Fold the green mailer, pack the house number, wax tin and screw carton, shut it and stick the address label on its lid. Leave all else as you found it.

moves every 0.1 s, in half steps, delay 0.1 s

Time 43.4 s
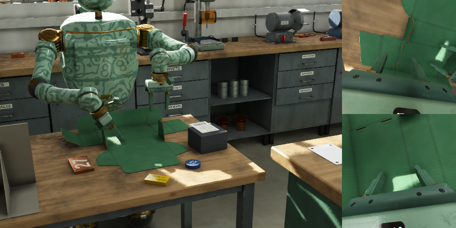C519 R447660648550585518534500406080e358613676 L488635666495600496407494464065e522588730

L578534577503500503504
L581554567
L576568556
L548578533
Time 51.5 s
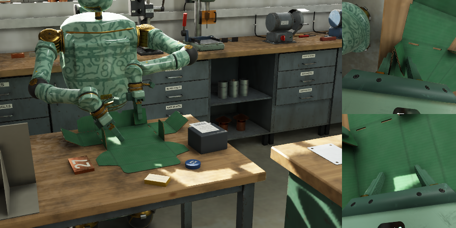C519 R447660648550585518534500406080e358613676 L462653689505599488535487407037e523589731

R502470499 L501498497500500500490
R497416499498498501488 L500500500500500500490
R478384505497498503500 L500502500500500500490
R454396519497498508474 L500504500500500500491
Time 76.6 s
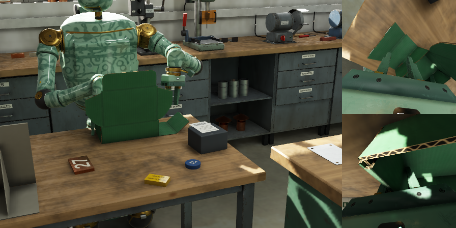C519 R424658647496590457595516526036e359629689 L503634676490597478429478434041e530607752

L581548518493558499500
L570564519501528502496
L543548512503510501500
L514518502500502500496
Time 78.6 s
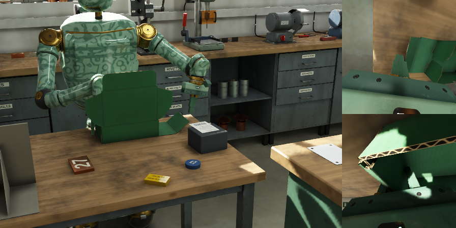C519 R424658647496590457595516526036e359629689 L522645680480596479407474473000e531614761

L483548488499500503500
L466528483
L459500483497500503500
L458482484492500501500
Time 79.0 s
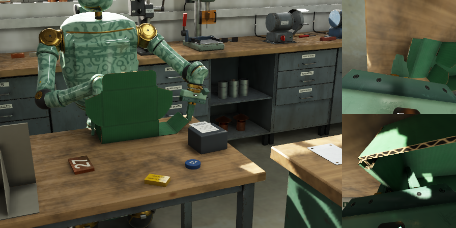C519 R424658647496590457595516526036e359629689 L518653678479595479407473473000e526619760

L457482482479500496500
L457494482467500491500
L467520486464502488500
L475540489467502491500
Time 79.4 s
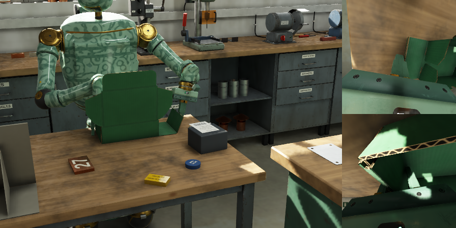C519 R424658647496590457595516526036e359629689 L509650675482592465407472477000e524623763

L475534494480504500500e470540531
L466514493494508507500e481522506
L469464485494508511500
L462454484496508515500
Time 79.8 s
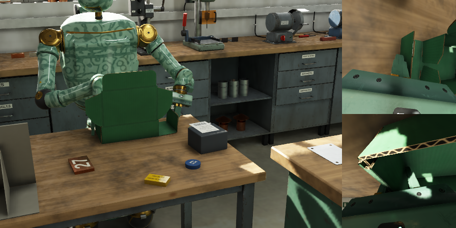C519 R424658647496590457595516526036e359629689 L504653674482585450406470483000e519630769

L456458480497506512500
L452464480497504508500
L447472480
L449478479499502503534
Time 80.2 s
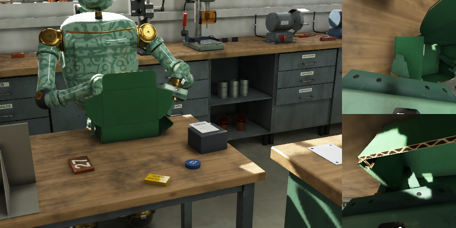C519 R424658647496590457595516525036e359629689 L496643671474582449408463488000e519628764

L465490481498504505500
L480502485498504510529
L481506487498504510500e482512490
L473508484499504507500e478512486
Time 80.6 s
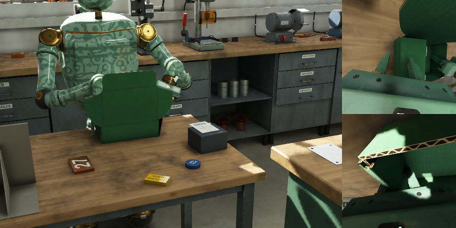C519 R424658647496590457595516525036e360629689 L488640667469580448409459491047e517628759

L463510482501502502500e476508480
L464512483504496494500
L473524488506492484503
L485532496509488476495
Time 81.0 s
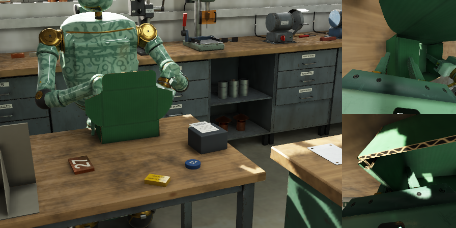C519 R424658647496590457595516525036e359629689 L480641664468579448410458491046e513630756

L498536501509486472500
L506534504509486472480
L509530505510486474500
L502532505509488476500
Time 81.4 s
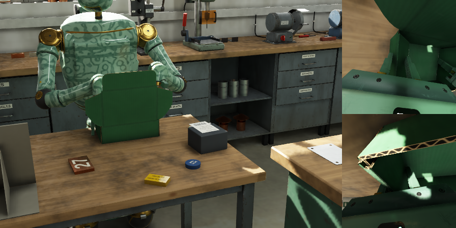C519 R424658647496590457595516525036e360629689 L480647664489586451405477480029e510630752

L504534505508488479500
R500514496491504500530 L503536503509490481500
R500492496492502497500 L505528502510492482500
R502464495494500492518 L507516501507494486471
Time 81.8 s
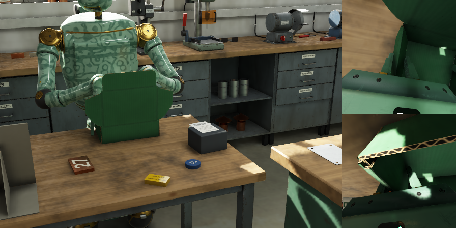C519 R424658647496590457595516525056e360629689 L479653665507589455404493471029e506631750

R505426496495496485500 L511506504
R509398500501492482505e506484484 L511502506503498497500
R512390503503492483500e507464466
R513396505504492485500e491436447
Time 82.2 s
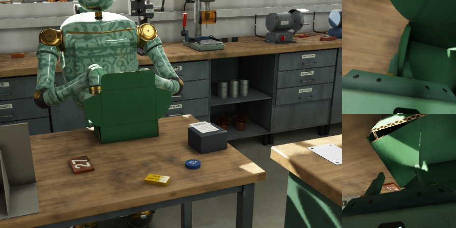C519 R426644647506590457596507529079e360627687 L481655666513590458405499468009e505632749

R506434504e487446457 L503502501501500497500
R501476502501498497500e493476484
hold
hold
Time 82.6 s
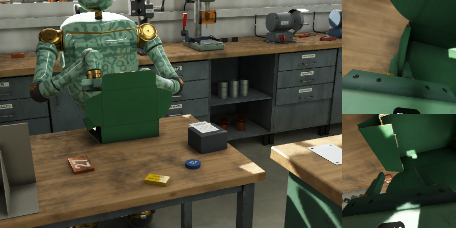C519 R427630648514590458595500532079e358618680 L481655666513590458405499468008e505631749

hold
hold
hold
R499500503
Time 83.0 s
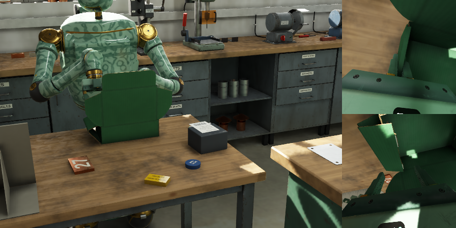C519 R427630647514590459595500532079e358617680 L481655666513590458405499468008e505631749

R497498503
hold
hold
hold
R503500516516534493500e487448466 L500500500501500497506
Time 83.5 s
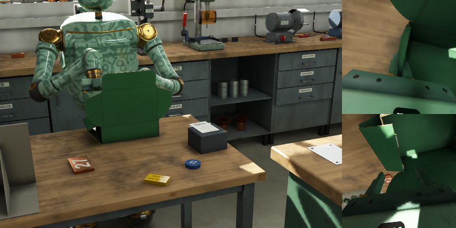C519 R427629648514590459595500532079e358617679 L481655666513590458405499468008e505631749

R503502531533570485496e485414447
R500502533536586484500e495422460
R505502531536588484500e506444475
R511504524534588487500e514456483
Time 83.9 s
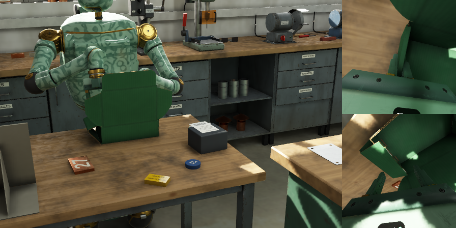C519 R428630653507595470599489490075e356604672 L481655666513590458405499469009e505631749

R516508515529588491500e520462486
R519510507526590495500e525468491
R520516504525588497497e526478495
R516538502521574497500
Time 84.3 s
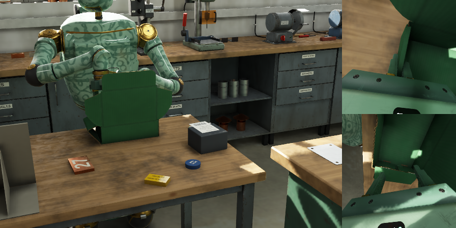C519 R431632656501599489568491428075e360596669 L481655666513590458405499469009e505631749

R508556499514556498500
R489542494508530499500
R466514489502510499500 L501500502
R454500486
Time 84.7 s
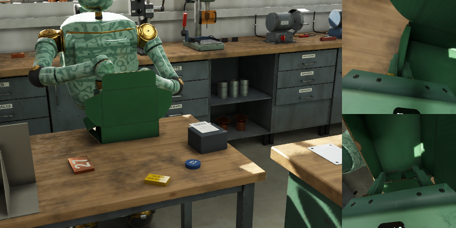C519 R432641655500600501532501405072e362598670 L481655666513590458405499469009e505631749

R455500487
R472508491
R490514498500500500496
R498514501
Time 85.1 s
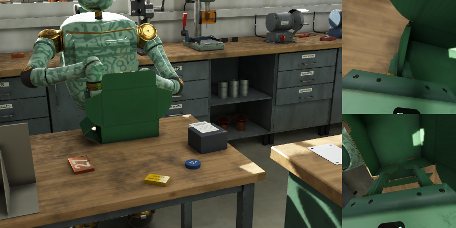C519 R423642653500600500532500405072e354599670 L481655666513590458405499468009e505631749

R499512503500500500496
R499518503
R498522505503500501497
hold
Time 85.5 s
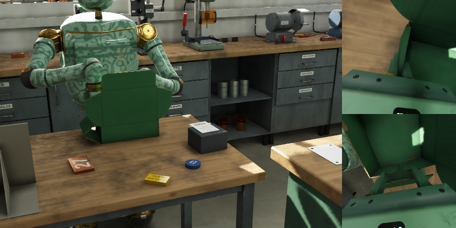C519 R423643652501600499531499405065e354600670 L481655666513590458405499469009e505631749

R498522505
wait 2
L502500499501498497510
L502500499501498497507
hold
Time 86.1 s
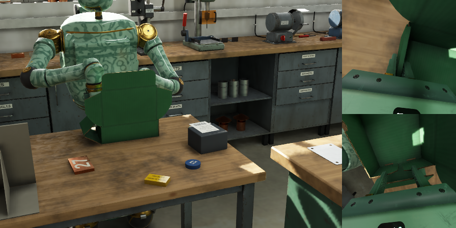C519 R423643652501600500531499405060e354600670 L481655666514590458405500468019e505631749

L500500500500500500500
hold
hold
hold
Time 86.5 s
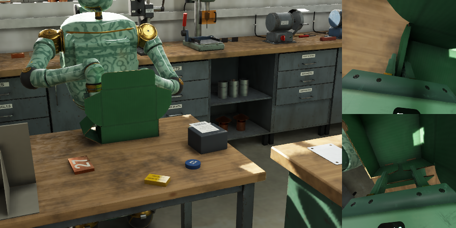C519 R423643652501600500531499405060e354600670 L481655666514590458405500468016e505631749

hold
L502500499500500500496
hold
L502500499502500499497
R498520505501500502500
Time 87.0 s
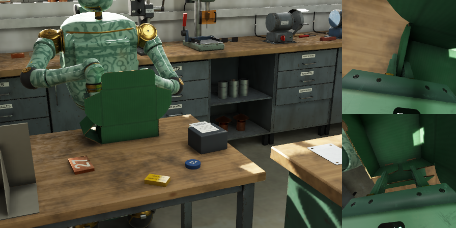C519 R423643652501600500531499405060e354600670 L481655666514590458405500468010e505631749

L502498499499500498497
hold
L502500499
hold
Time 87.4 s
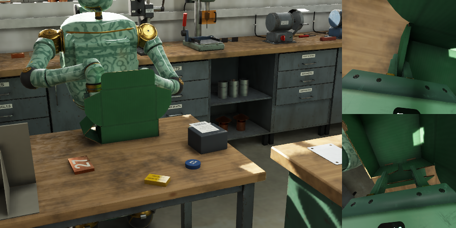C519 R423643652501600499531499405060e354600670 L481655666513590458405500468009e505631749

hold
hold
hold
hold
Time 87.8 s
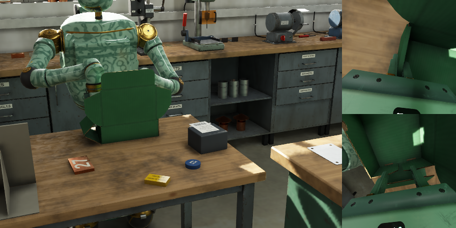C519 R423643652501600499531499405060e354600670 L481655666513590458405500468009e505631749

hold
L502500499502500499497
hold
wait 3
R498520505503500501497 L502500499499500498507
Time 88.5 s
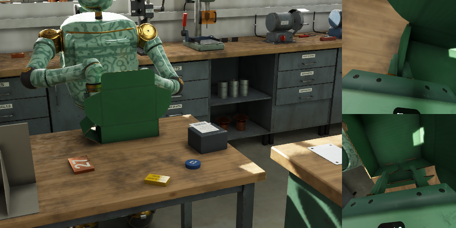C519 R423643652501600499531499405060e354600670 L481655666513590458405500469008e505631749

hold
R499518507
hold
L500500500502500499496
hold
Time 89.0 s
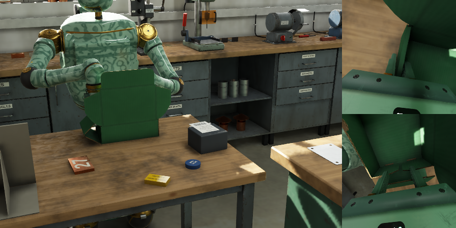C519 R423643653501600500531500405055e354600670 L481655666514590458405500469016e505631749

R497518508500500500497
L500500500500498500497
hold
L502500499500500500497
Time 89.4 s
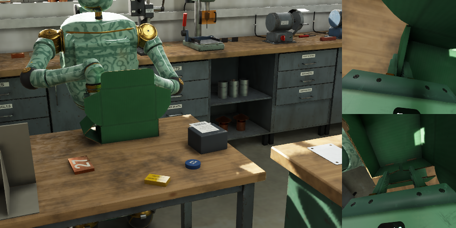C519 R423643653501600500531499405052e353600670 L481655666514590459405500468010e505631749

hold
hold
hold
R499516503500500500503
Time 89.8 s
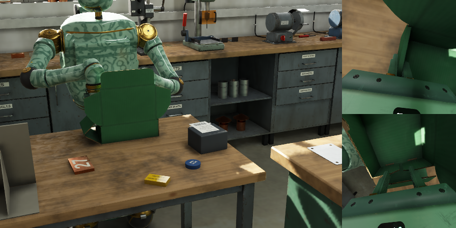C519 R423643653501600500531500405051e353600670 L481655666513590459405499468009e505631749

R499516503500500500503
R499516503498500501503
hold
hold
L500504500
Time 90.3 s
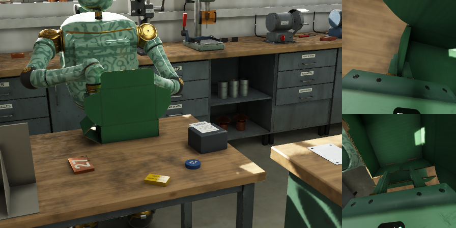C519 R423643653501600500531500405052e353600670 L481655666513590459405499468009e505631749

L500508500
L500514500e494508505
L502522499
L502530499501500497500
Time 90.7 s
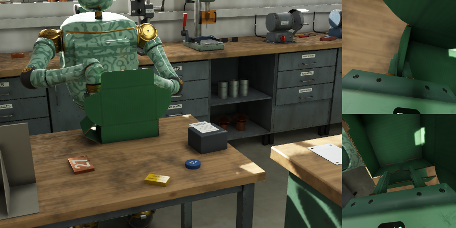C519 R423643653501600500531500405052e354600670 L481655666513590458405499469009e505632749

L503536501502498495500
L503536501505496491500
L505538502507494486500
L505536502507490481500
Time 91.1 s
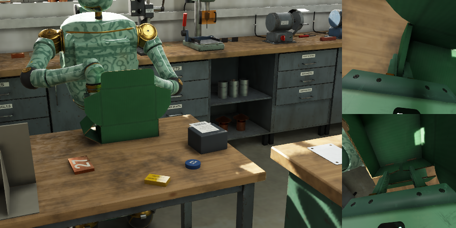C519 R423643653501600500531499405053e354600670 L481657666515590459405502468011e504632749

L507536501507488477506
R501502497 L501502497500500500506
L500502496496502506506
L503502497497500499506
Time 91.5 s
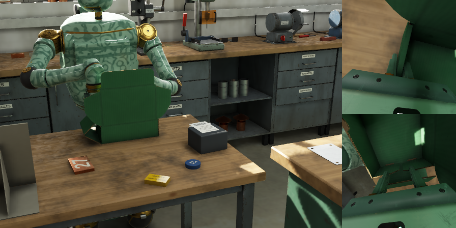C519 R423643653501600500531500405054e354600670 L482657666516591461405503467012e503632748

L498502501
hold
L499502498498500496506
hold
R500506500 L498508501498498495500
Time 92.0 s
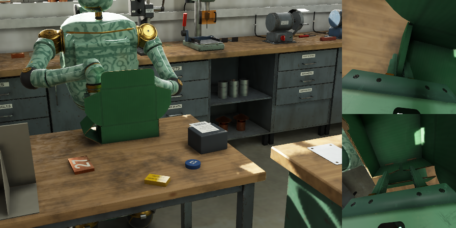C519 R423643653500600500531500405054e354600670 L482657666516591461405503468011e504632748

R500510500 L497516503497496493500
R500514500 L500520504499494487500
R500516500 L502524504502492484500
R500518500 L502526504503490481500
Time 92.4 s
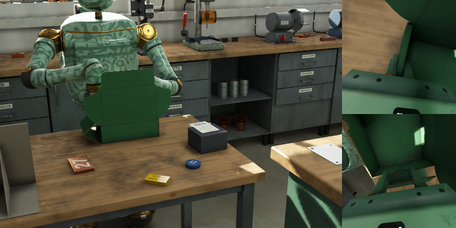C519 R423643653501600500531500405054e354600670 L482657666518590461406505467013e503632748

L502528504502488479506
L502528504501488482506
L501528502500490485510
hold
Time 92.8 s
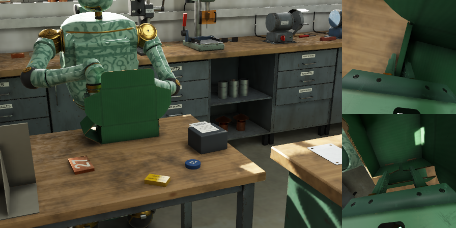C519 R423644653501600500531500405053e354600670 L483658666525590464407511465026e501632747

hold
hold
hold
hold
hold
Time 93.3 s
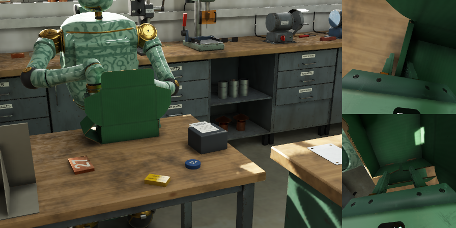C519 R423644653501600500531499405053e354600670 L483658667527590466408514464026e500632746

hold
R517472508500500500503
R529430511499494498500
R506420499492466486500
R469444485484436474495e439520510
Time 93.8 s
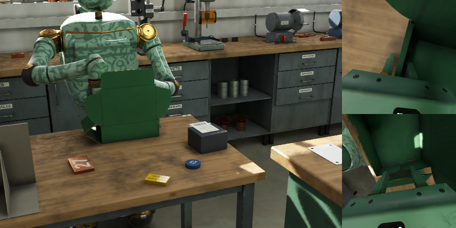C519 R427636654501600499533499406056e356595668 L483658667527590466408514465026e500633746

R450470477479416468500e414558528
R449488475474406466500e416574542
R454500470467406465500e423584557
R457508469459410463500e437584566
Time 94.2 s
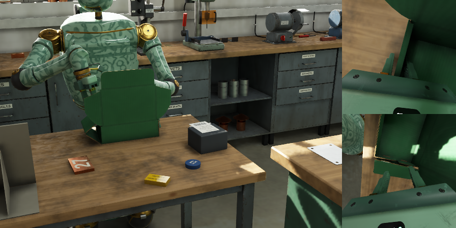C519 R419628651526596493577475441051e341604673 L483658667527590466408514464026e500632746

R464518464450418463500e450588575
R470526459446424463500e468586580 L497522497491496495500
R471528456442428463500
R474528457443432462500
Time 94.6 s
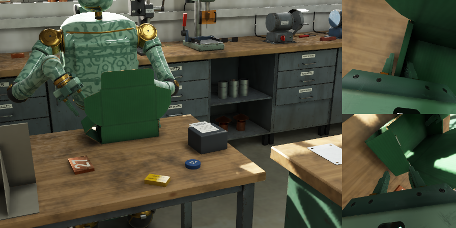C519 R411631644557581489582444509051e330622689 L483658667527590466408514465026e500632746

R480522470460454474500
R492512486482482489500
hold
hold
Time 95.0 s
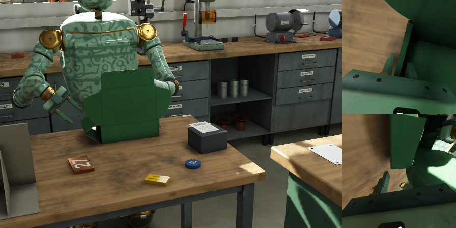C519 R407634638575565491560439552051e330630698 L483658667527590466408514465026e500632746

hold
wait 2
R502504495
hold
hold
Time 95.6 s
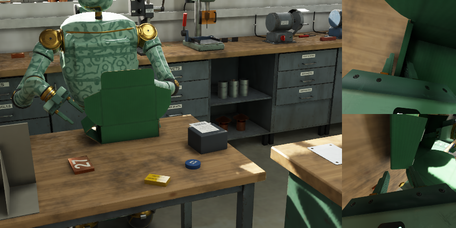C519 R407635638575565490560439552051e330630698 L483658667527590467408514465026e500632746

hold
R504528498506494489515
R508554499509490481500
R521552504507494486500
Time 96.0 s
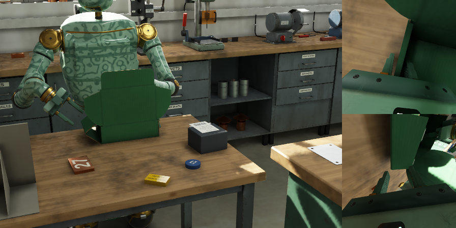C519 R408637638577563493557436552065e331632699 L483658667527590466408514465026e500632746

R537534510e533522516
R546512514e534516507
R546494514500500500491
R539482513
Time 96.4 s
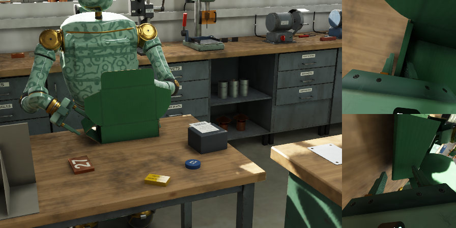C519 R415644640581558497551431551066e338636702 L483658667527590467408514465026e500632746

R534478511500500500484
R532484512
R534486511
R534494511499502507500
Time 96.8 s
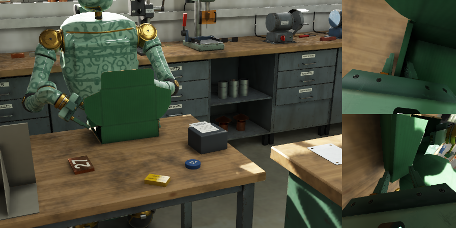C519 R423640643581558497551431552050e341636701 L483658667527590467408514465026e500632746

R529500511496506515500
R521504508493512523500e516498493
R511508506490516531497e517494488
R502512504490518535500e513490485
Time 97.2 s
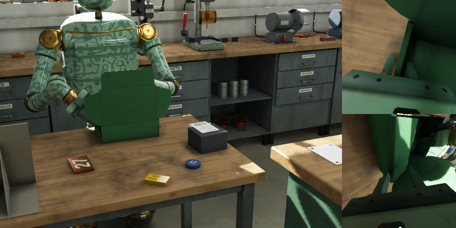C519 R428639646575566491560439551050e344636699 L483658667527590467408514465026e500632746

R496514502490518535500
R501524502490516531500
R503532503491514528494
R502536504493514527500
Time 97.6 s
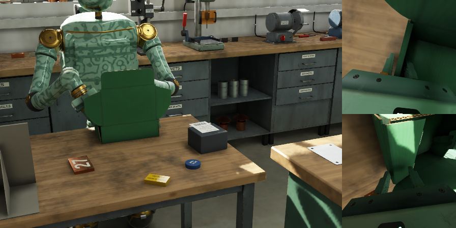C519 R428643647553581476580461546048e347634696 L483658667527590467408514465026e500632746

R496534502493514527486
R491530500493512527500
R489530500494512525503
R494530501495510522500
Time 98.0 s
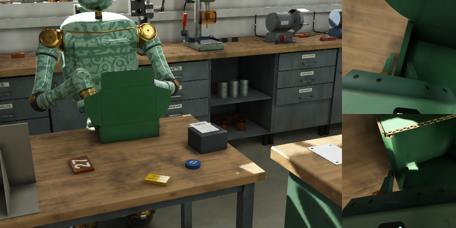C519 R428649647533588466590481539028e352634695 L483658667527590467408514465026e500632746

R499530503494510520496e528508509
R500522500495508518500
R497512499497506512472
R491504495499504507500
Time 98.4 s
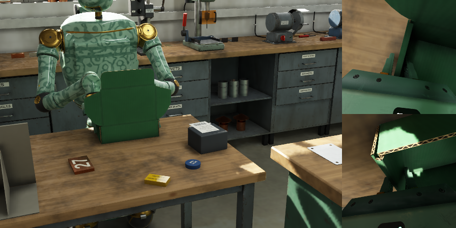C519 R427655648517590460594497533028e357635696 L483658667527590467408514465026e500632746

R497502499
R497502497
hold
hold
hold
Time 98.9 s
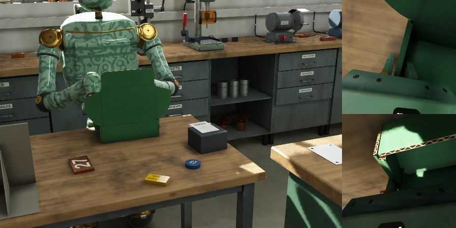C519 R426655647513590458595501531008e357635696 L483658667527590467408514465026e500632746

hold
R499502498502500499506
hold
R500504500
R500508500
R499516498
R499524498
